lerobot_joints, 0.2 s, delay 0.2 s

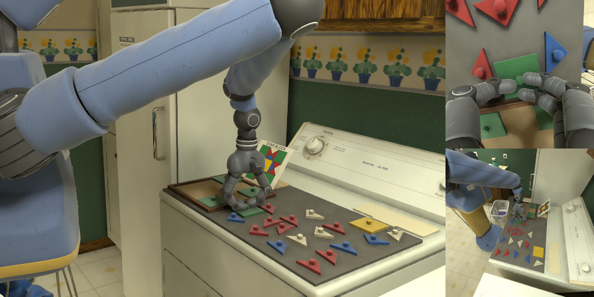R joints 119 19 -120 118 -61 15 8, 639 -8 20, 0 0 -100, -100 4 0, 5, tips 0 -17 159, 15 14 160, -15 8 160. Torso joints 646. Base. Camera 153 -1168 523, 33 91 -25, 94 -33 1
{"j1.pos": 119.0, "j2.pos": 18.9, "j3.pos": -119.6, "j4.pos": 117.7, "j5.pos": -60.7, "j6.pos": 15.2, "j7.pos": 7.9, "grip.pos": 3, "thumb_x.pos": 0.0, "thumb_y.pos": -16.7, "thumb_z.pos": 158.8, "index_x.pos": 15.2, "index_y.pos": 13.7, "index_z.pos": 160.3, "middle_x.pos": -15.2, "middle_y.pos": 8.4, "middle_z.pos": 159.8, "t1.pos": 646.2, "forward.pos": 0.0, "left.pos": 0.0, "turn_left.pos": 0.0}

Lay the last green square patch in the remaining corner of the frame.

{"j1.pos": 119.5, "j2.pos": 19.1, "j3.pos": -119.1, "j4.pos": 117.8, "j5.pos": -61.0, "j6.pos": 15.9, "j7.pos": 7.8, "grip.pos": 0, "thumb_x.pos": 0.0, "thumb_y.pos": -14.1, "thumb_z.pos": 157.1, "index_x.pos": 15.2, "index_y.pos": 10.2, "index_z.pos": 158.6, "middle_x.pos": -15.2, "middle_y.pos": 9.0, "middle_z.pos": 159.1, "t1.pos": 646.2, "forward.pos": 0.0, "left.pos": 0.1, "turn_left.pos": 0.0}
